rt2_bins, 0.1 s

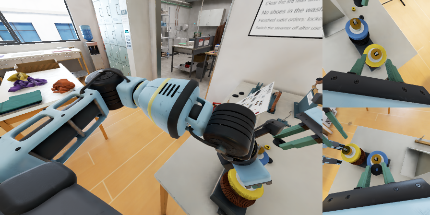R 555 -241 1023, -9 57 -82, 99 16 1, 30. L 413 -129 1005, 23 -51 -83, -91 -42 0, 54. Base. Camera 195 35 1323, 73 32 -60, 40 -92 0

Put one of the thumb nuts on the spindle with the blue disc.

0 127 134 127 128 127 128 212 128 128 128 128 128 128 129 128 128 128
